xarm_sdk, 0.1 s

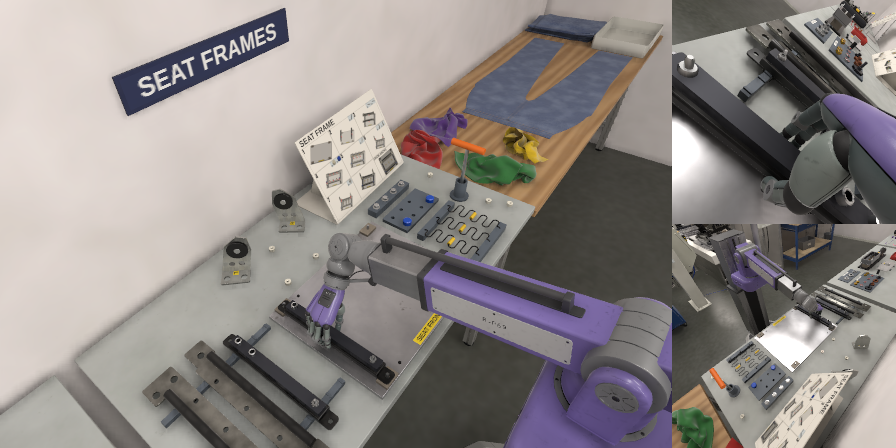R 593 94 40, -6 3 -100, -8 100 3, 39, tips 15 20 122, 22 75 123, 4 73 123, -13 71 119, -28 73 108. Base. Camera 163 560 999, 48 -56 -68, -79 -62 -4
arm.set_servo_cartesian([593.3, 93.9, 39.7, 178.2, -3.1, -175.1])
arm.set_gripper_position(352)
arm.move_thumb(14.9, 20.3, 122.1)
arm.move_index(22.1, 74.6, 123.2)
arm.move_middle(4.2, 73.1, 123.1)
arm.move_ring(-13.0, 71.4, 119.5)
arm.move_little(-28.0, 73.2, 107.8)
base.move(0.0, 0.0, 0.0)

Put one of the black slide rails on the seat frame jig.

arm.set_servo_cartesian([593.1, 94.4, 52.9, 178.2, -3.1, -175.1])
arm.set_gripper_position(397)
arm.move_thumb(14.9, 16.3, 122.1)
arm.move_index(22.1, 78.6, 123.2)
arm.move_middle(4.1, 78.1, 123.1)
arm.move_ring(-13.0, 76.4, 119.5)
arm.move_little(-28.0, 78.2, 106.8)
base.move(0.0, -0.2, 0.0)
